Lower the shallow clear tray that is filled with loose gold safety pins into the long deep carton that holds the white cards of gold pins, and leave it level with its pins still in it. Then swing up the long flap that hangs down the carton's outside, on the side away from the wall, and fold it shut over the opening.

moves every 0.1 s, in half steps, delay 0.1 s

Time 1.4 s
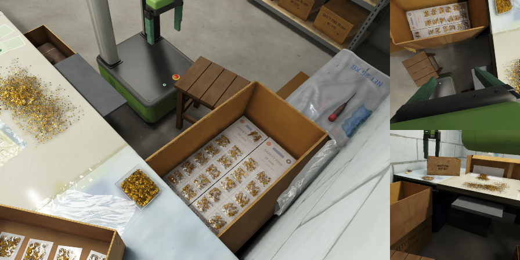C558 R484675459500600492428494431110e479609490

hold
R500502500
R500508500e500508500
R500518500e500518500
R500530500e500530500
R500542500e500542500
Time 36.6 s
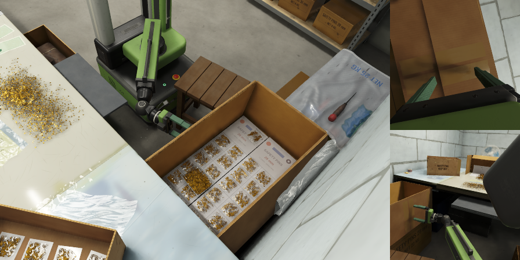C558 R512786427583494444495400503110e457790490

R509498488500506500500
R510498490500506500500
R510500490500506500500
R510500490500506500500
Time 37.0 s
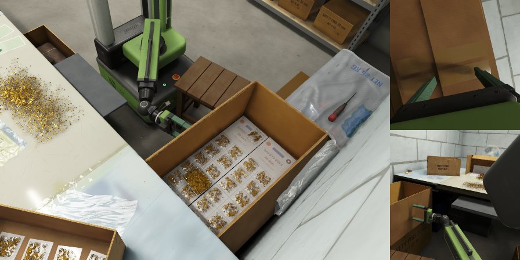C558 R514786425581494441495400503110e459790489

R510500490500506500500
R510500490500506500500
R510500490500506500500
R510500490500506500500
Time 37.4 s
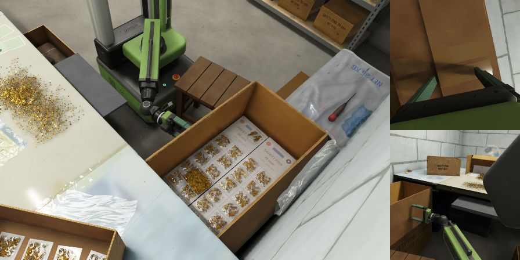C558 R515786424579494439495400503110e462790490

R500500500500500500500
R498498500500500500500
hold
hold
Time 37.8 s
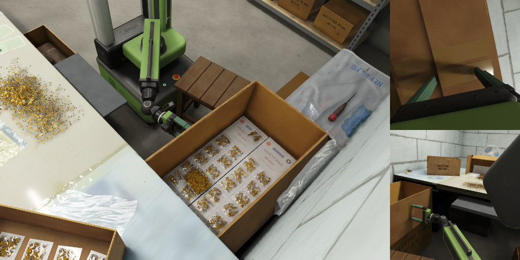C558 R515786423578495438496400503110e462790490

hold
hold
R498492500498500499500
R497486503495498497500
R495482503495498495500
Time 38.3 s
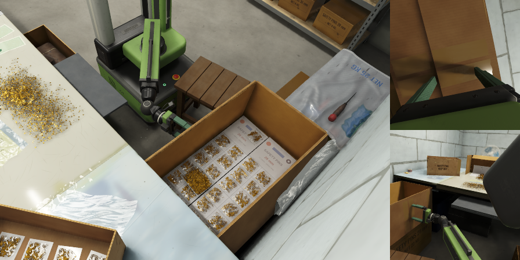C558 R515786424578494438495400504110e462790490

R495482505495498495500
R490486509497496495500
R485488516497492497500
R475488526497488497500
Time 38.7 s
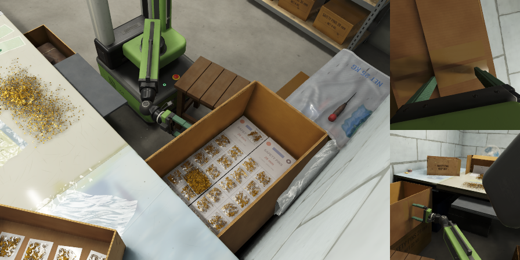C558 R514784424579491439493400506110e461790490

R469486534495484497500
R460482542495480495500
R455476547494478493500
R451472552494478491500
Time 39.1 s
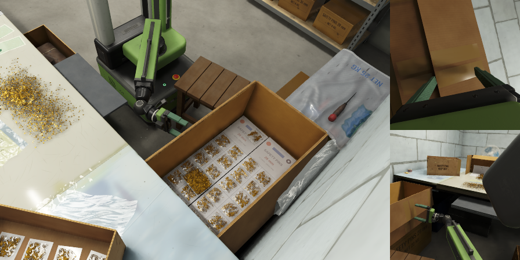C558 R509783429584490446491401506110e455790490

R451468552491478490500
R452464550491480488500
R457462547491482488500
R464464539493486485500
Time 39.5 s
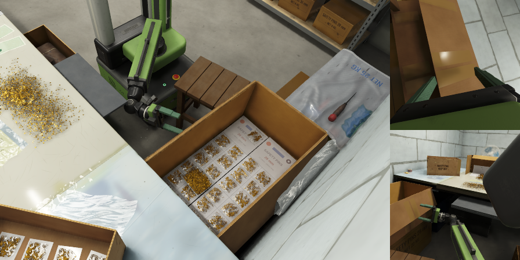C558 R501780437589485457486401507110e446790491

R471468533493488487500
R479482525496490493500
R487498515498494500500
R500514502501498506500
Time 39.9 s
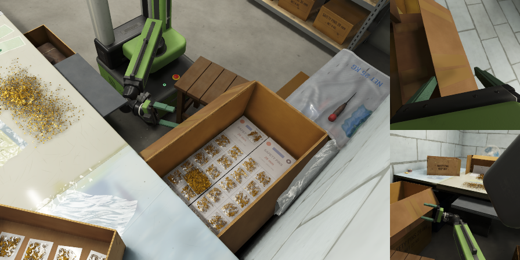C558 R497776442590479463481402508110e441790492

R515520486502506508500
R530512470501510506500
R536498461500514498500
R531480464496514493500
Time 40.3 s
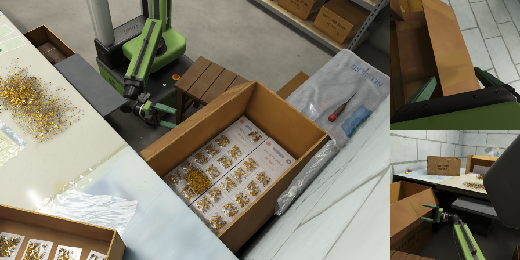C558 R499778440590483461484402508110e442790492

R521462475493512485500
R504442493489506478500
R490424509485500471500
R475410524483494463500
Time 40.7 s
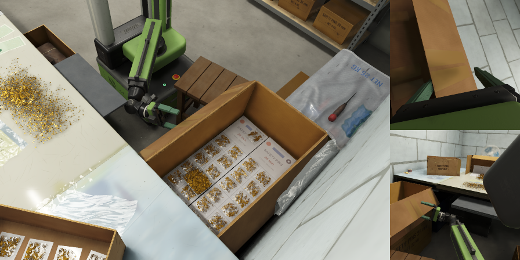C558 R502773437586475457478403512110e447790491

R469400534480492459500
R464396539479492455500
R465396537479494454500
R470398530479498454500
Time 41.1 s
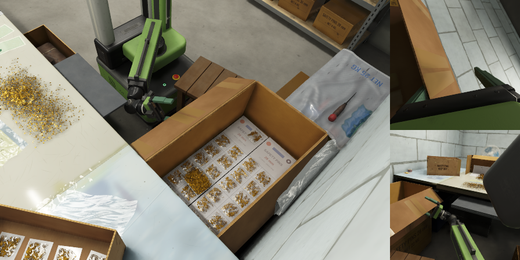C558 R497759442580453463458412520110e447790491

R478404519479502454500
R486412511480508457500
R493426504481512461500
R498442500485512469500
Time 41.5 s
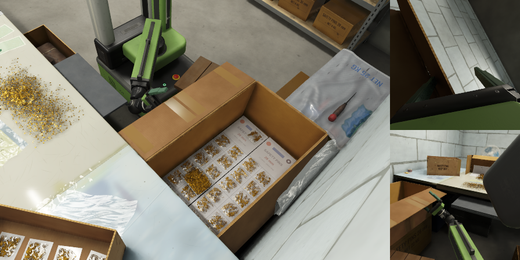C558 R494745445567433468439426529110e450790491

R500460500488510476500
R500476500
hold
hold
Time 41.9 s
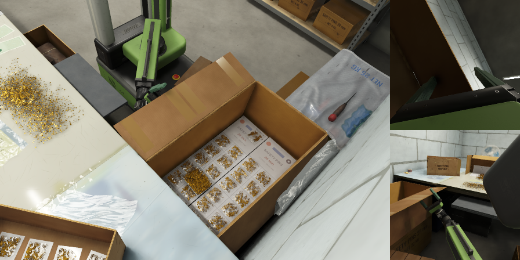C558 R494739445557423469433436537110e456790490

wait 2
R500496500
R500490500
R500480500e502482500
R500468500e502470500
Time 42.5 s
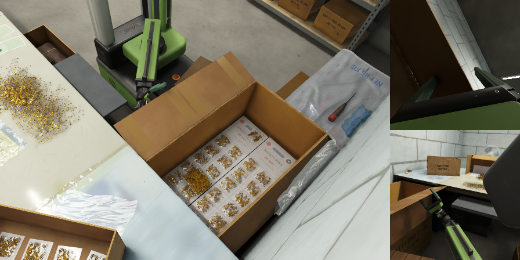C558 R494738445556423470433436537110e457790490

R500456502e502458500
R500444502e502448500
R500432502e504440499
R500422500e507438496
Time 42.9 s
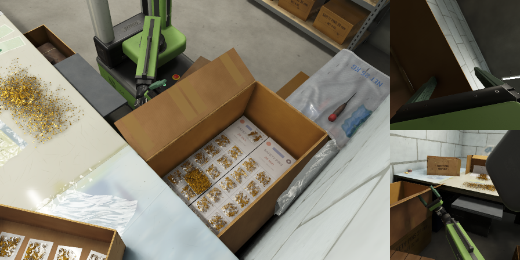C558 R494733445556423470432436537110e457784490

R500422500e507436494
R500424500e505436497
R500428500e501436498
R500426500e503436497
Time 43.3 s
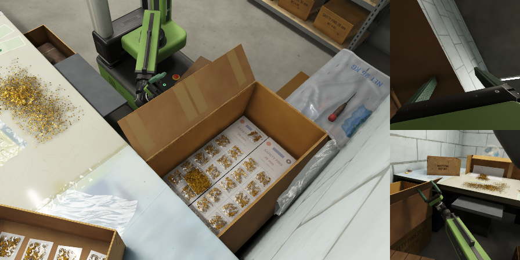C558 R494722445555422470431438537110e458775490

R500426500e501436498
R500426500e501436498
R500428500e501436498
R500428500e502436500
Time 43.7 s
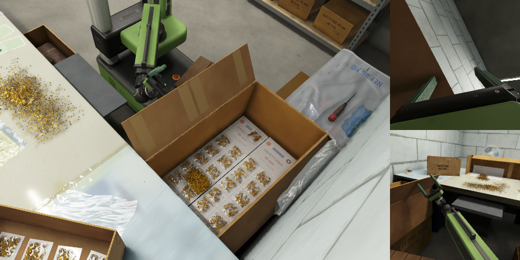C558 R494712445555422470431438538110e458765490

R500428500e502436500
R500428500e502436500
R500428500e502436500
R500426500e501436498
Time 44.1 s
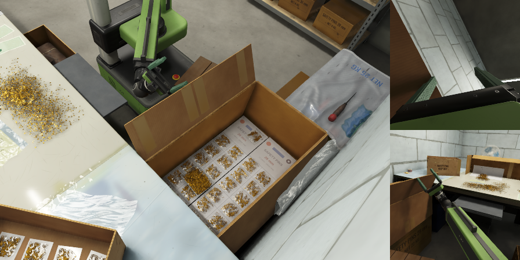C558 R494702445555422470431438538110e458755490

R500428500e501436498
R500428500e501436498
R500428500e502436500
R500430498e502436500
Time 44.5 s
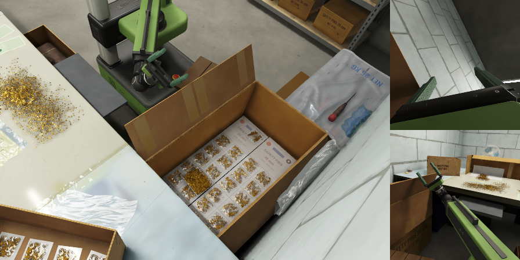C558 R494692445555422470431438538110e458745490

R500430498e502436500
R500430500e502436500
R500430500e502436500
R500434500e500436502
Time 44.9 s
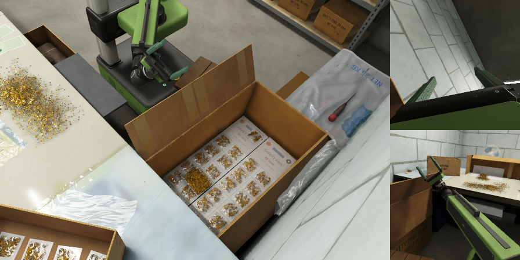C558 R494682445555422470431438538110e458735490

R500442500e497436503
R500452500e497448503
R500466500e499464502
hold
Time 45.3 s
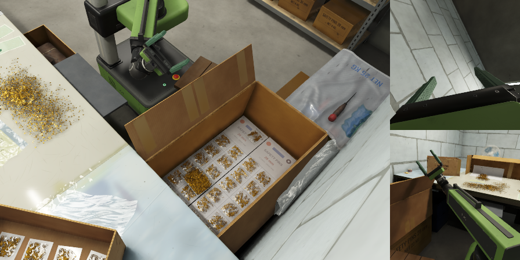C558 R494673445556423470432437537110e457725490

hold
hold
hold
R498514499504494507500
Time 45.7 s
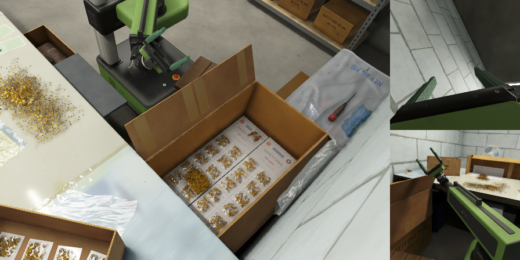C558 R494671445556423470432436537110e457723490

R493530497508490517500
R489552496515486529500
R485572495519488539500
R486588491521490545500
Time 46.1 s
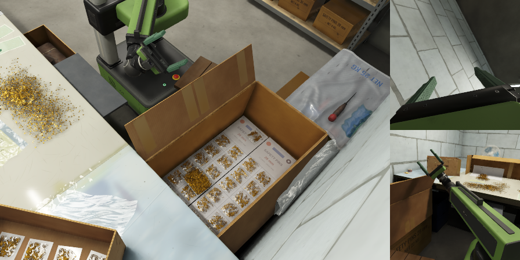C558 R493675445564430469437429531110e453723490

R487596487521496546500
R493602477521502546500
R501602471521506545500
R515594460520512541500
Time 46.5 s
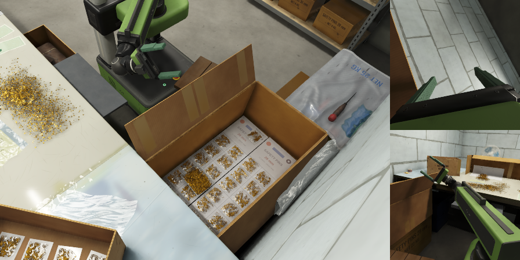C558 R491689442579450464455413521110e443723491

R527584449518518535500
R543560437514524524500
R555536428509530514500
R566508423503536503500
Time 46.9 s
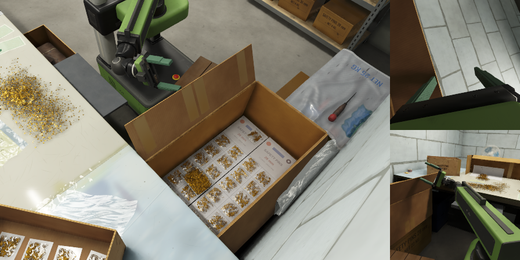C558 R495701435582467453472405516110e443723491

R576490421497540497500
R582486419497544495500
R587492414497544497500
R590508411502534501500
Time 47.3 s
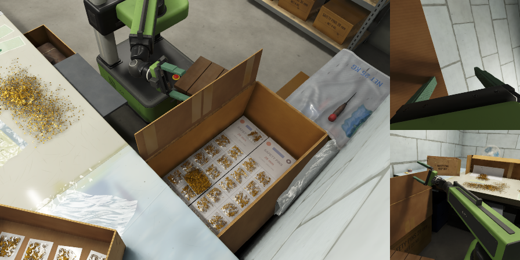C558 R507700423571467438475406522110e457723489

R591522407508520506500
R588538408513510511500
R584548409518504514500
R575558417520502516500
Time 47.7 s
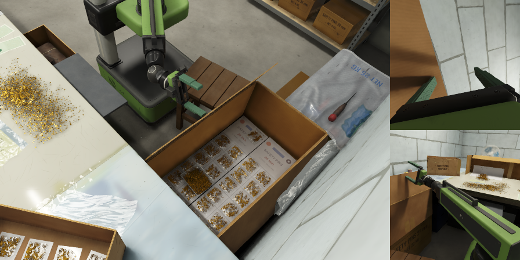C558 R520703409564471429481404522110e472723483

R569564425521500518500
R559568435523500519500
R551568443521500520500
R541566454521500520500
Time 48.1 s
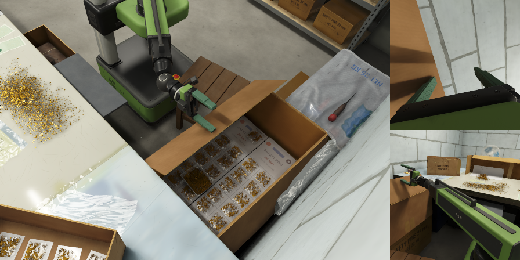C558 R530712397566485427490401511110e481723472

R534564461521500518500
R528560469518500516500
R522556472518500516500
R519550477516500515500
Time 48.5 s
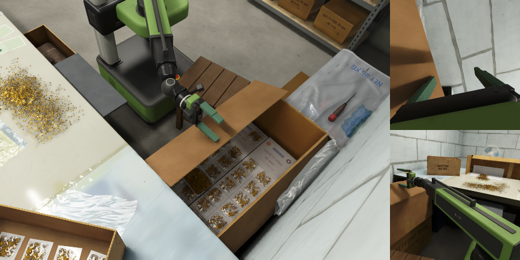C558 R536722392567499426499400501109e485723466

R516546480515500513500
R512542483513500511500
R511536487511500512500
R508532492509500510500
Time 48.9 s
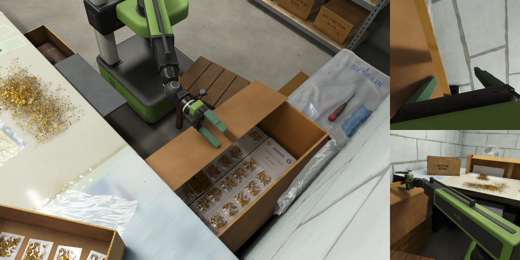C558 R538728389567509426506400493110e488723463

R506528492508500508500
R505524495508500506500
R505520495507500504500
R503516495505500505500
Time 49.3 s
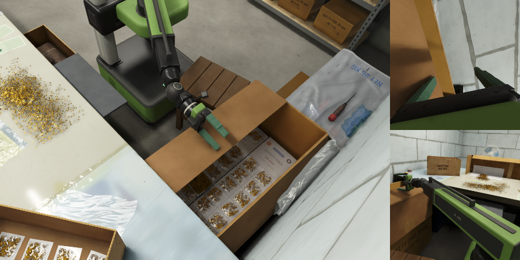C558 R539733388566515427510401489110e489723461

R503514497505500505500
R501512498
R501510498503500503500
R501508498
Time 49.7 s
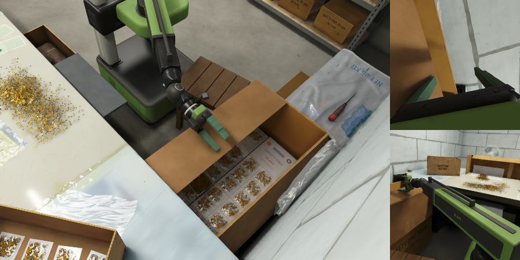C558 R540735387566518427512402487110e490723460

R501508498502500501500
hold
hold
hold
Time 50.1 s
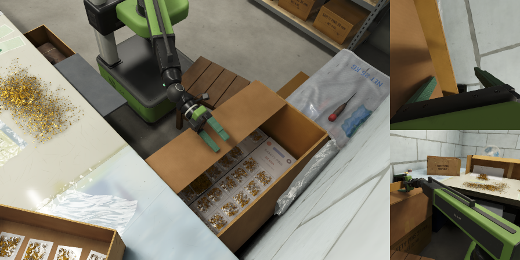C558 R540736387566520427513402485110e490723460

hold
R491478512492500494500
R479454525485500487500
R459426546477500479500
R443410563471500474500
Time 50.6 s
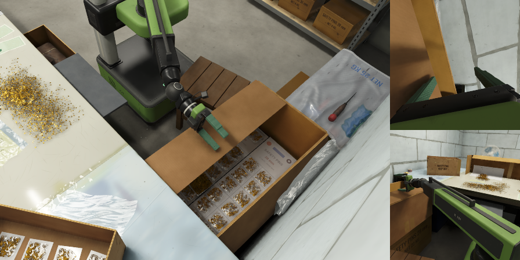C558 R538732389567515427510401489110e489723461

R428404578469500472500
R416404591469500472500
R408410601471502474500
R405420604474500477500
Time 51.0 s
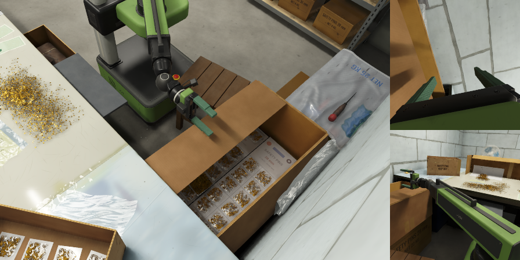C558 R528719400567495426497400504110e480723473

R410432601479496480500
R418446589482492484500
R436460570487488489500
R454474550492486492500
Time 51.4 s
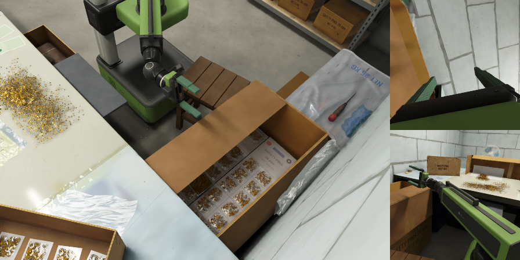C558 R514710415567481429487402514110e469723487

R474484529
hold
R495496505
hold
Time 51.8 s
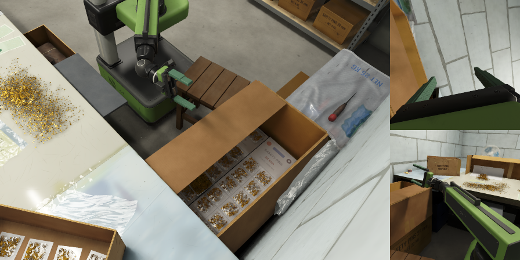C558 R510707420570477433483403516110e462723490

hold
hold
hold
hold
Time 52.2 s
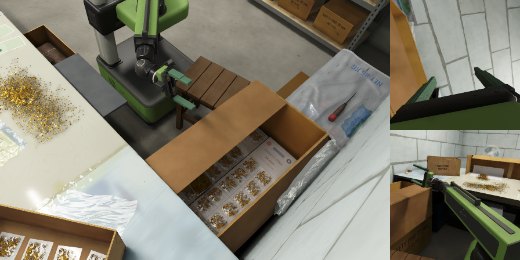C558 R510707420570477433483403516110e462723490

hold
hold
hold
hold
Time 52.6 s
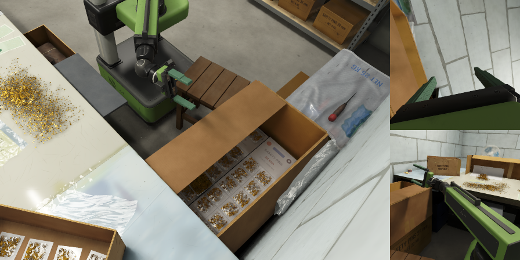C558 R510707420570477433483403516110e462723490

done
